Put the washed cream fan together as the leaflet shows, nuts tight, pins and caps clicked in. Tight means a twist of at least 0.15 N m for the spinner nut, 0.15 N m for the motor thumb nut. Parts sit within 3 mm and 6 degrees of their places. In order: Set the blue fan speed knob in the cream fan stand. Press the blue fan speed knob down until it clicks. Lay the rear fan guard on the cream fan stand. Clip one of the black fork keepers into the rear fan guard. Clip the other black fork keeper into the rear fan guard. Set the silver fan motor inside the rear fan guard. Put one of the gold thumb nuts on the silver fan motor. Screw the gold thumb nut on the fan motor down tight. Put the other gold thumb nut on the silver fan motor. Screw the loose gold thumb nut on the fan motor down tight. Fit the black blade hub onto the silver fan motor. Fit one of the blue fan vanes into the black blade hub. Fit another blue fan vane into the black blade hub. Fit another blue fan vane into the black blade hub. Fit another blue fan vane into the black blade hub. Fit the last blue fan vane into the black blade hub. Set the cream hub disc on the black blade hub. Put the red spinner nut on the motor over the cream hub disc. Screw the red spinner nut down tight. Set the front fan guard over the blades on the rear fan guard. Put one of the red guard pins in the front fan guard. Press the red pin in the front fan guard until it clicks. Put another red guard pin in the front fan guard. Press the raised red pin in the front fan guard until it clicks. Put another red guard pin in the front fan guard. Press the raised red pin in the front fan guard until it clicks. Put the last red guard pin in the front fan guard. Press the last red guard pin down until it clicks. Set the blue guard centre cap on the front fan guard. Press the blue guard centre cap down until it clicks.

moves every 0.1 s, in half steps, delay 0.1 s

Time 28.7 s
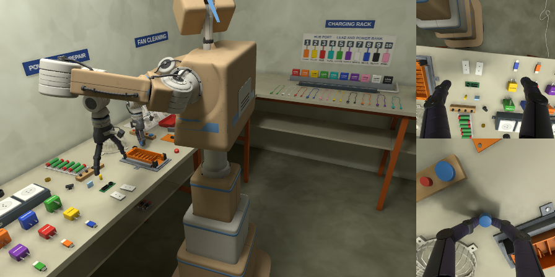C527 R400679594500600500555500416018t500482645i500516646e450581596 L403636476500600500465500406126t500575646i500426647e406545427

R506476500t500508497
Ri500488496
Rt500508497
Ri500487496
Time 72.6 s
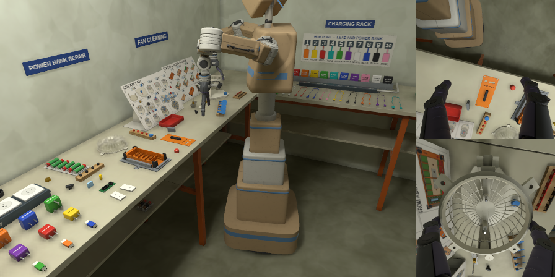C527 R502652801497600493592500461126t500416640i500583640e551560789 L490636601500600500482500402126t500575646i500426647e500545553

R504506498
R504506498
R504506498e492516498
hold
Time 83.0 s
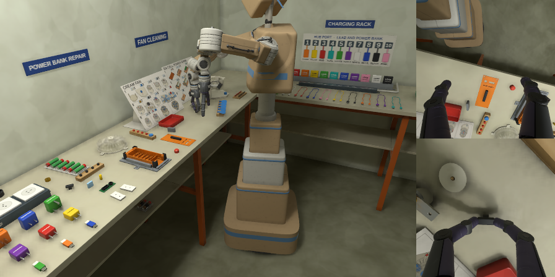C527 R470678707500600500548500412025t500479645i500521645e516582723 L490636600500600500482500402126t500575646i500426647e500545553

R507466504
R508476502
hold
hold
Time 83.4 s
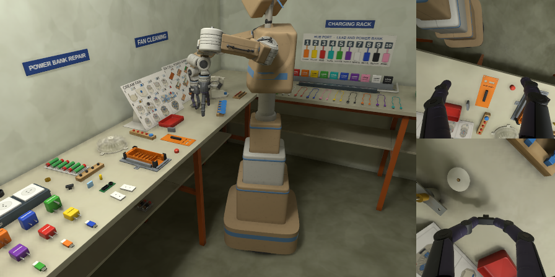C527 R470672707500600500547500412025t500479645i500521645e515578727 L490636601500600500482500402126t500575646i500426647e500545553

hold
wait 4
R514486527500496500500
R524472554500492500500e504470572
R533458585499488502500e508454605
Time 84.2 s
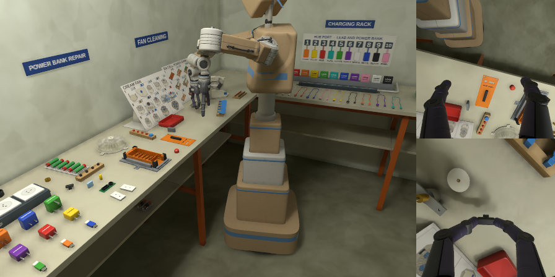C527 R471671708500600500548500413025t500479645i500521645e515577729 L490636600500600500482500402126t500575646i500426647e500545553

R538450601498484499500
R541446611498482499500
R542444613501482498500
R541444611501482498500
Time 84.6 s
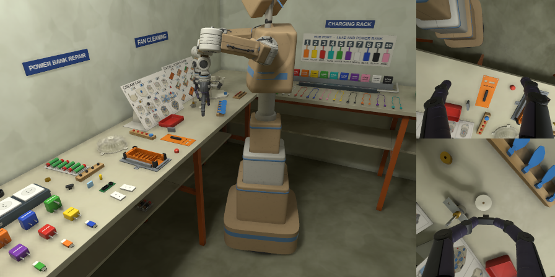C527 R478662728499600500557500418025t500479645i500521645e519567753 L490636601500600500482500402126t500575646i500426647e500545553

R541444611499482497500
R541446611498482499500
R541446611500482500500
R541448608501482498500
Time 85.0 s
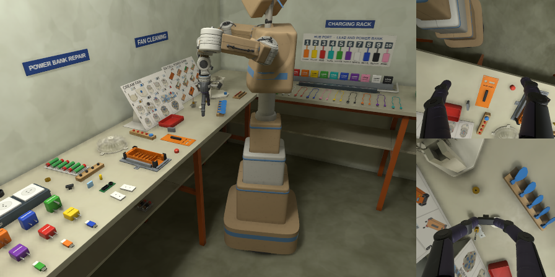C527 R485652748500600500566500425025t500479645i500521645e531558772 L490636601500600500482500402126t500575646i500426647e500545553

R541450608501482498500
R540458612501480498500e552474538
R543468616500480500500e549478531
R542484618500480500500
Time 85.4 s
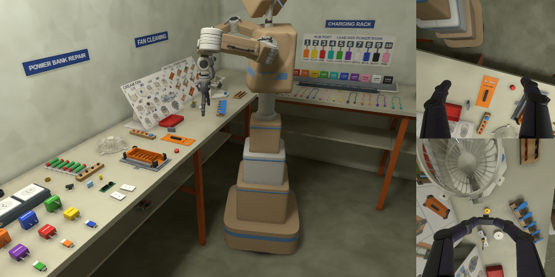C527 R493642771499600499576500435025t500479645i500521645e544552783 L490636601500600500482500402126t500575646i500426647e500545553

R545498617503480499500
R545506617503480499500
R544508619503480499500
R542508618502480501500
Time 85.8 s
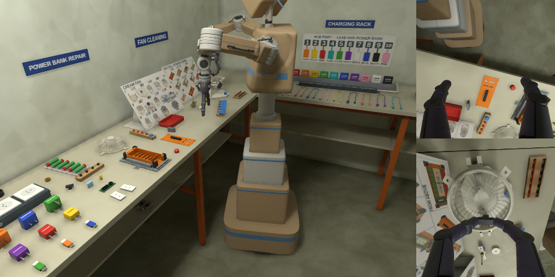C527 R503641799500600499585499448025t500479645i500521645e553552788 L490636601500600500482500402126t500575646i500426647e501545553

R540510610502482501500e487530499
R531518581503486499500e474540494
R520526549503490499500e471540490
R509518520e481526493
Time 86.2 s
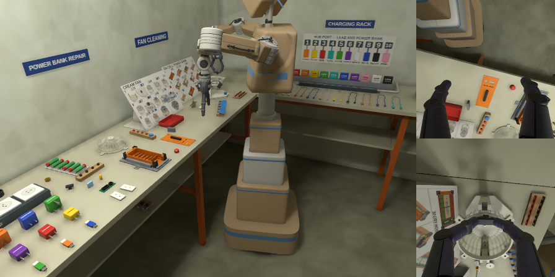C527 R511644821500600499591500459025t500479645i500521645e552557789 L490636601500600500482500402126t500575646i500426647e500545553

hold
hold
R502496497502500501500
hold
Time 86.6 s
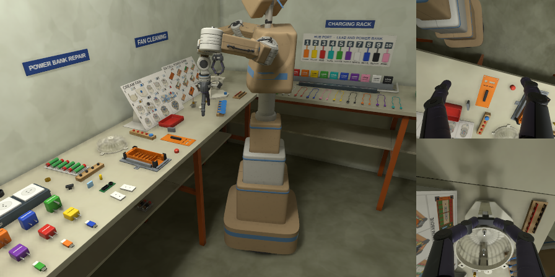C527 R512646824500600499592500461025t500479645i500521645e550560788 L490636601500600500482500402126t500575646i500426647e501545553

R502498497i500458476
R500502493
R499504490503498499500
R500502493
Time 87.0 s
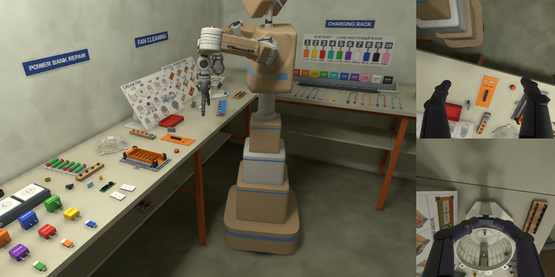C527 R511647824500600500592500461025t500479645i500521645e550561788 L490636601500600500482500402126t500575646i500426647e501545553

hold
hold
R503496495
hold
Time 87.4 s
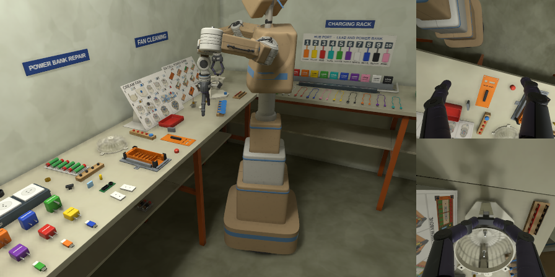C527 R511648823500600501592500462025t500479645i500521645e550561788 L490636601500600500482500402126t500575646i500426647e501545553

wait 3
R503496495
R501494491
hold
hold
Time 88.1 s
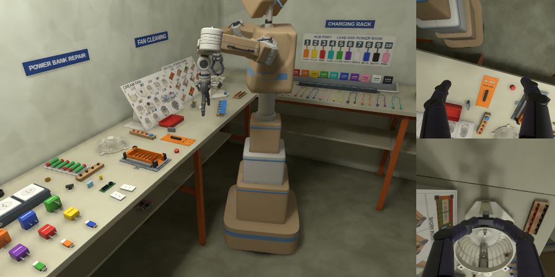C527 R511648823500600501592500462025t500479645i500521645e551561788 L490636601500600500482500402126t500575646i500426647e501545553

hold
R504498498
R504500498
R504500498
hold
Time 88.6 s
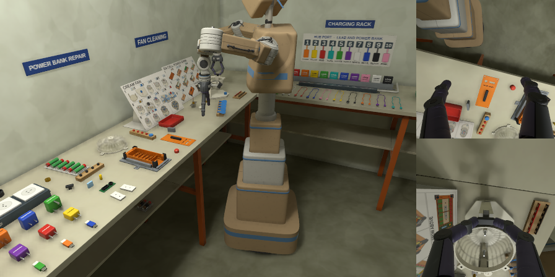C527 R511648823500600501592500462025t500479645i500521645e551561788 L490636601500600500482500402126t500575646i500426647e501545553

R505498496
R505500496
R502502497
R502504497
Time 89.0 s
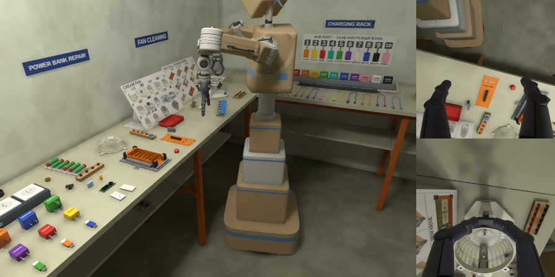C527 R511648823500600501592500462025t500479645i500521645e551561788 L490636601500600500482500402126t500575646i500426647e501545553

R502504497
R504504498
R503504495
R503506495
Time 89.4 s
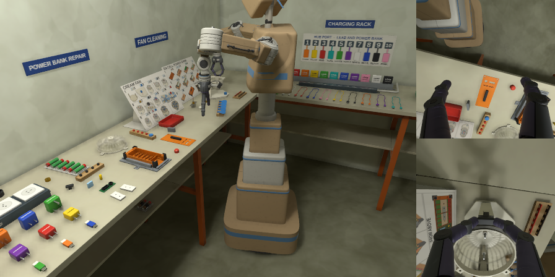C527 R511650823500600501592500462025t500479645i500521645e550562788 L490636601500600500482500402126t500575646i500426647e501545553

hold
R504500498
hold
hold
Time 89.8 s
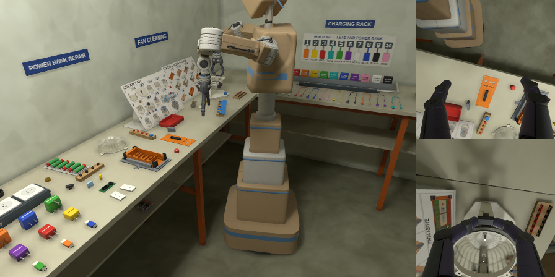C527 R511651823500600501592500462025t500479645i500521645e550563788 L490636601500600500482500402126t500575646i500426647e501545553

hold
R502502497i500457474
R502506497
R504508498
R504510498
R504510498
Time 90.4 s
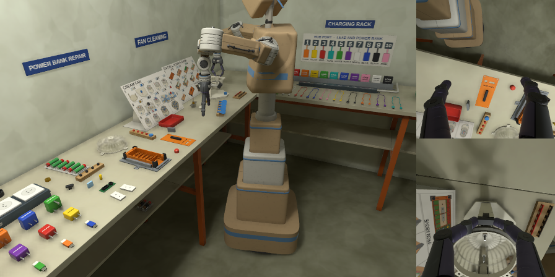C527 R511652823500600501592500461025t500479645i500521645e550563788 L490636601500600500482500402126t500575646i500426647e500545553

R504510498
R504510498
hold
R504512498
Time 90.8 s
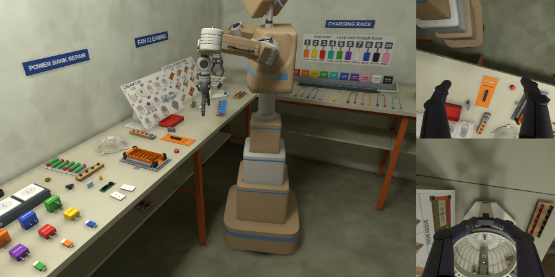C527 R511652823500600501592500461025t500479644i500521644e550563788 L490636601500600500482500402126t500575646i500426647e500545553

hold
Rt500530486i500458477
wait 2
R503500499t500516494i500477491
R504502498t500499500i500499500
R502502497t500498500i500501500
R504496498t500496500i500503500
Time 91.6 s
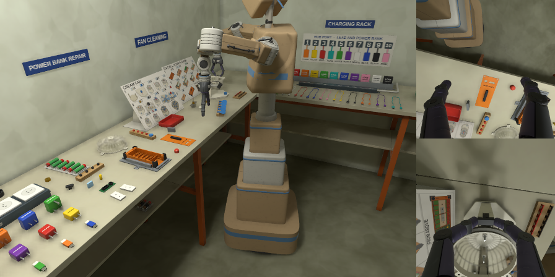C527 R511652823500600501592500462025t500479645i500521645e550563788 L490636601500600500482500402126t500575646i500426647e500545553

R504478498t500496500i500503500
R503458495t500497500
R496444484500504500500
R489440475500510500500t500498501i500502501
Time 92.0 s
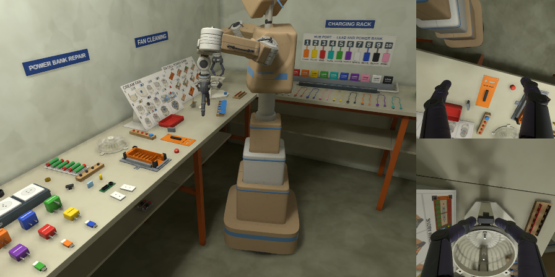C527 R511649823500600501592500462034t500474645i500525645e551561788 L490636601500600500482500402126t500575646i500426647e501545553

R489450472500512500500t500498501i500503501
R490464473498510499500t500497501i500503501
R494480483498506499500i500503501
R499490490
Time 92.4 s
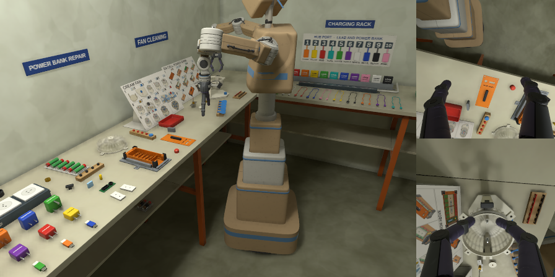C527 R508639818500600501589500455039t500472646i500527646e551556788 L490636601500600500482500402126t500575646i500426647e501545553

hold
hold
hold
B501505504
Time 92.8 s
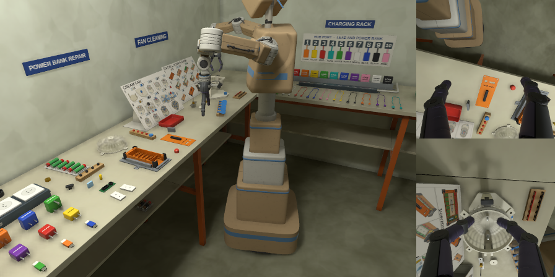C527 R507638818500600500589500454042t500471646i500529647e551555788 L490636601500600500482500402126t500575646i500426647e501545553

B501515512
B502525521
B503535530
B504544538
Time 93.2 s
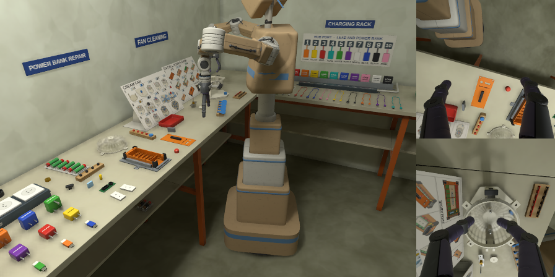C527 R503639813500600500590500456042t500471646i500529647e545555781 L490636596500600500484499401126t500575646i500426647e503545544

B504553545
B504560550
B504565554
B504569558
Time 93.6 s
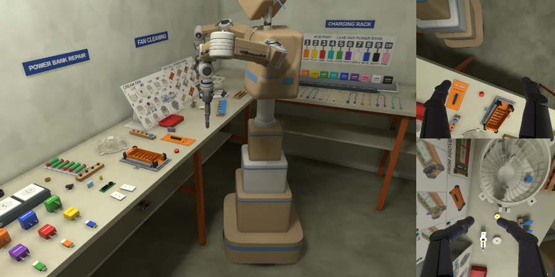C527 R480638783500600500594500467042t500471646i500529647e525555756 L493636566500600500496500400126t500575646i500426647e512545515

B504570560
B504571561
B504568558
B505567556
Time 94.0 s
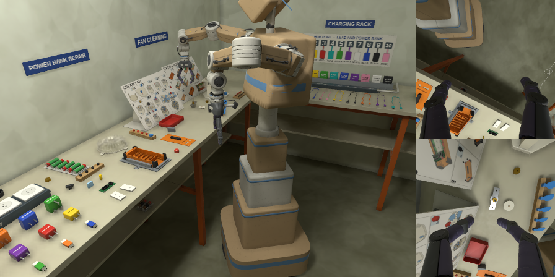C527 R452638731500600500599500485042t500471646i500529647e503555717 L505636520500600500514500401126t500575646i500426647e531545478

B504560550
B504553545
B503544537
B503535530
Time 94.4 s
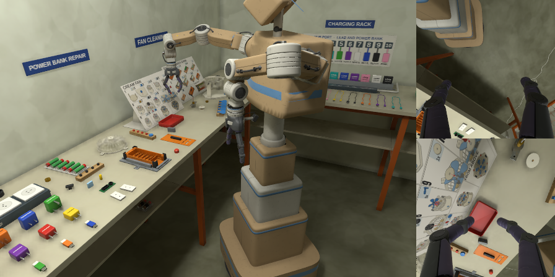C527 R437638686500600501600500500042t500471646i500529647e489555680 L520636485500600500529500404126t500575646i500426647e552545448

B502526522
B501515513
B501505505
B504500504
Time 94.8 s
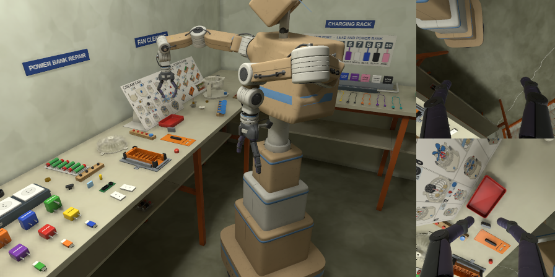C527 R432638665500600500600500507042t500471646i500529647e485555663 L529636471500600500535500406126t500575646i500426647e563545436

B509500507
B514500511
B518501516
B523501521
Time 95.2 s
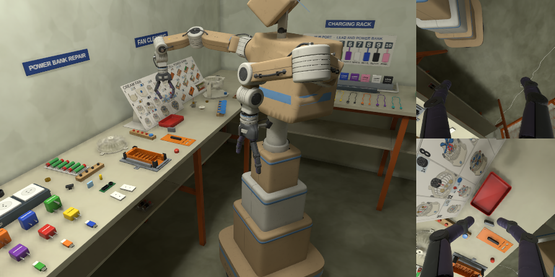C527 R427639662500600500600500509042t500471646i500529647e479556659 L528636470500600500537500407126t500575646i500426647e562545434

B528502526
B532502529
B535503532
B538503535
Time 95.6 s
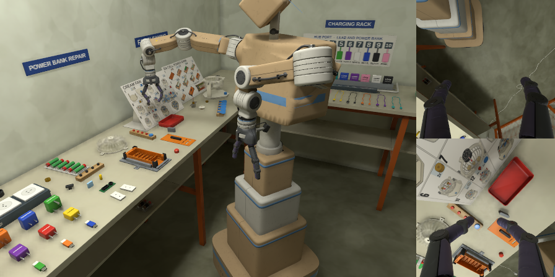C527 R410638646500600500599500516042t500471646i500529647e463556647 L525636461500600500544500410126t500575646i500426647e562545428

B541504538
B543504540
B544504541
B546504542
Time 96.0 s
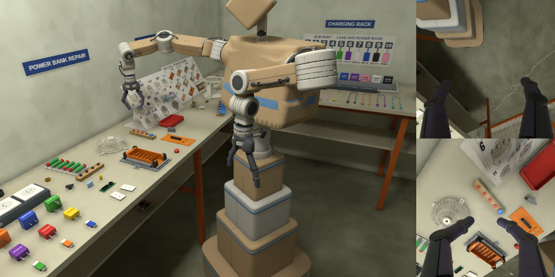C527 R388638620500600500596500526042t500471646i500529647e440555627 L521636448500600500553500415126t500575646i500426647e562545420

B546505543
B547505543
B545504541
B545504541
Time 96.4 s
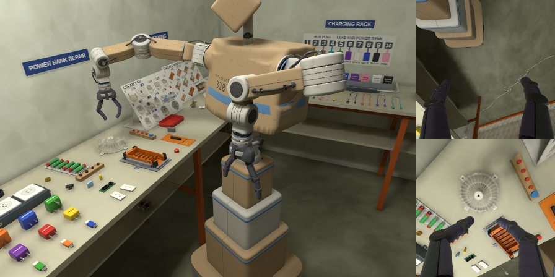C527 R365639588500600500593500538042t500471646i500529647e416555601 L519636433500600500563500422126t500575646i500426647e563545410

B542504539
B540504537
B537503535
B534503532
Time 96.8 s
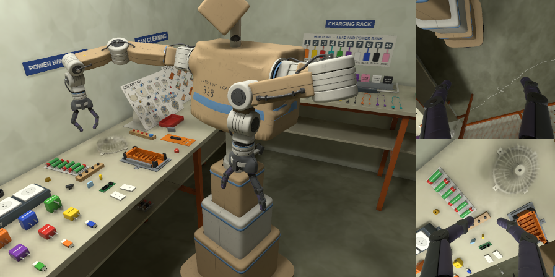C527 R348639555500600500588500548042t500471646i500529647e397555574 L518636419500600500571500430126t500575646i500426647e564545401

B530503528
B526502524
B522501520
B517501516
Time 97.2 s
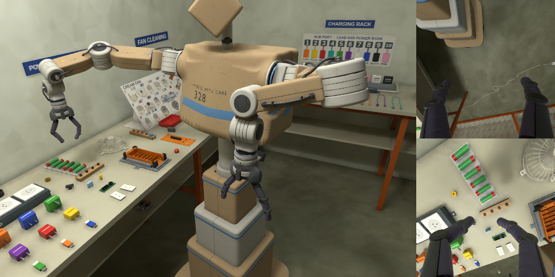C527 R338638530500600500583500555042t500471646i500529647e386555554 L519636409500600500577500436126t500575646i500426647e566545395

B512501511
B507501506
R506496502
hold
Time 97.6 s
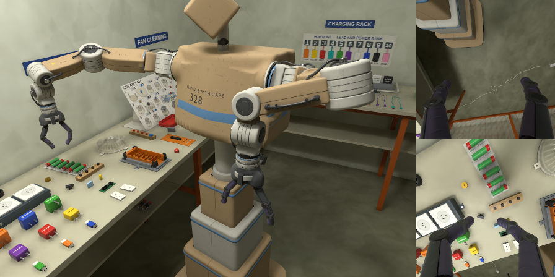C527 R335638520500600500581500558042t500471646i500529647e381555545 L519636405500600500579500439126t500575646i500426647e567545392

hold
hold
hold
hold
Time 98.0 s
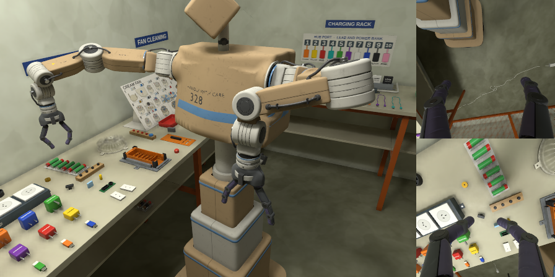C527 R335638520500600500581500558042t500471646i500529647e381555544 L519636405500600500579500439126t500575646i500426647e567545392

hold
hold
R511516491500506500500
R517538477500512500500
